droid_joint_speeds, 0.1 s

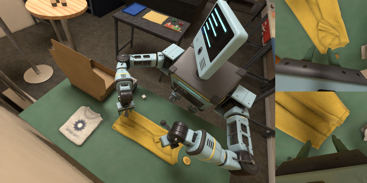R joints 113 46 -83 104 85 -92 -7, 517 -225 56, 1 0 -100, 91 -42 1, 70. L joints 123 29 -81 101 94 -101 -44, 496 115 141, -1 2 -100, -90 44 2, 42. Torso joints 353. Base. Camera 805 78 900, -47 -36 -81, -71 69 10

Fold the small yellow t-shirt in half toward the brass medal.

[-0.03, 0.08, 0.05, 0.16, 0.00, -0.05, 0.81, 0.41, -0.03, -0.19, 0.00, -0.20, -0.05, -0.02, -0.71, 0.62, 0.000, 0.000, 0.000, 0.00]
